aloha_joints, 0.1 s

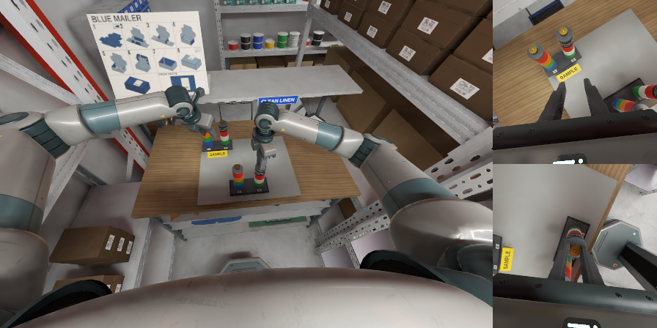R joints 60 28 -69 109 -114 103 150, 545 -107 210, 0 0 -100, -97 -22 0, 24. L joints 79 35 -89 104 -119 70 50, 690 114 272, 39 -17 -91, -39 -92 0, 40. Torso joints 923. Base. Head -5 54. Camera 130 -6 799, 58 -5 -81, -9 -100 0
[1.382, 0.613, -1.548, 1.814, -2.073, 1.227, 0.873, 0.31, 1.041, 0.492, -1.210, 1.898, -1.991, 1.792, 2.619, 0.19, 0.923, 0.000, 0.000, 0.000, -0.087, 0.942]

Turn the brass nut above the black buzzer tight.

[1.382, 0.613, -1.548, 1.815, -2.074, 1.227, 0.874, 0.31, 1.026, 0.486, -1.188, 1.897, -2.000, 1.810, 2.760, 0.11, 0.924, 0.000, 0.000, 0.000, -0.087, 0.942]
